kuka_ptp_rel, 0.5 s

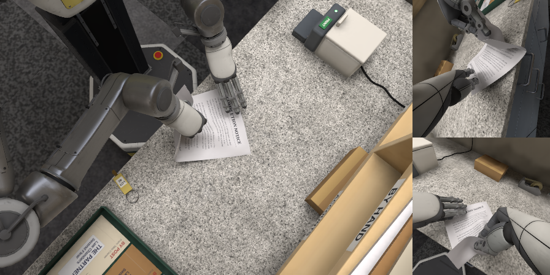R joints 62 52 -97 140 35 -70 114, 407 -68 100, -38 21 -90, 93 7 -37, 0, tips 17 43 135, 19 56 136, 7 49 68, -12 47 60. L joints 44 44 -96 136 5 -87 69, 395 98 39, 3 28 -96, -82 56 14, 40, tips 30 -105 101, 29 -155 104, 4 -166 110, -19 -157 105. Torso joints 851. Camera 623 -233 953, -15 17 -97, 75 66 -1

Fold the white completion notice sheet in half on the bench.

R: GRIP(0.5)
L: PTP_REL {A1 -2.67, A2 -1.00, A3 -0.91, A4 -5.18, A5 -3.06, A6 3.88, A7 -0.20}
L: GRIP(39.8)
